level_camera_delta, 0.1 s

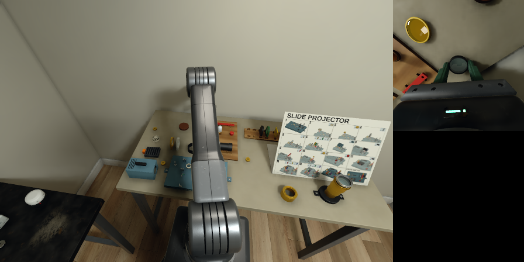R 62 735 850, 0 100 -1, -71 1 71, 46. Base. Camera 751, 0 70 71, 100 0 0

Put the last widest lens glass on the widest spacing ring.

R500490500500500500490 B500500500
